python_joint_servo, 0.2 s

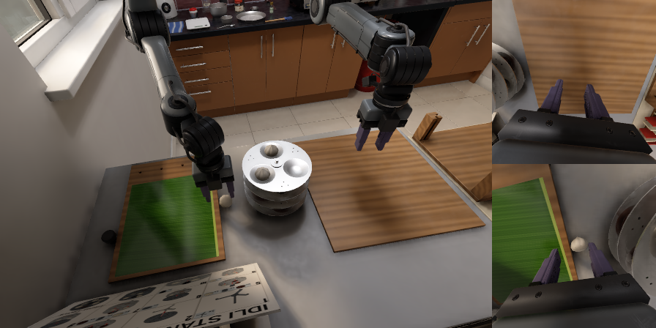R joints -5 5 -12 82 -22 -75 37, 362 -170 56, 0 3 -100, 4 100 3, 54. L joints -10 -1 3 102 -17 -91 1, 369 238 151, 0 1 -100, 24 97 0, 42. Torso joints 719. Base. Camera 755 -148 587, -67 10 -74, 20 98 -5
right.servo_j([-0.095, 0.095, -0.217, 1.439, -0.383, -1.303, 0.637])
right.gripper.move(0.054)
left.servo_j([-0.178, -0.010, 0.044, 1.772, -0.304, -1.595, 0.018])
left.gripper.move(0.042)
torso.move(0.719)
base.move(0.000, 0.000, 0.000)

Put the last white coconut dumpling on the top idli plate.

right.servo_j([-0.076, 0.108, -0.270, 1.387, -0.342, -1.256, 0.647])
